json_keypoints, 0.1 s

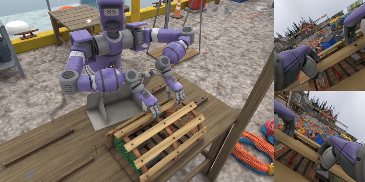R 575 -12 223, 23 14 -96, 95 17 26, 31, tips 15 23 124, 21 69 126, 4 69 125, -13 69 122. L 554 135 219, 27 -6 -96, -96 -12 -26, 32, tips 15 -23 125, 21 -70 125, 4 -70 125, -13 -69 121. Base. Camera 1137 -460 962, -65 40 -64, 50 86 2
{"right": {"points": [547.0, -29.0, 338.1, 550.9, -16.4, 216.2, 599.4, -7.6, 229.3], "thumb": [15.1, 22.8, 124.2], "index": [21.1, 69.0, 125.5], "middle": [4.2, 68.8, 125.0], "ring": [-12.5, 68.6, 121.7]}, "left": {"points": [521.2, 142.3, 334.3, 528.7, 131.8, 212.3, 578.4, 138.2, 225.7], "thumb": [15.4, -22.8, 124.5], "index": [21.2, -69.6, 124.9], "middle": [3.7, -69.8, 124.7], "ring": [-12.7, -69.4, 121.5]}, "base": [0.0, 0.0, 0.000]}

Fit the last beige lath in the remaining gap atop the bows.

{"right": {"points": [547.9, -29.0, 334.5, 550.8, -16.5, 212.4, 600.7, -7.5, 225.7], "thumb": [15.1, 21.8, 124.2], "index": [21.1, 70.4, 125.5], "middle": [4.2, 70.2, 125.6], "ring": [-12.6, 70.1, 121.6]}, "left": {"points": [522.3, 142.5, 331.1, 529.1, 131.8, 208.8, 580.3, 138.5, 222.8], "thumb": [15.4, -21.6, 124.6], "index": [21.1, -70.6, 125.0], "middle": [3.7, -71.4, 124.7], "ring": [-12.7, -70.4, 121.5]}, "base": [0.1, -0.2, 0.000]}
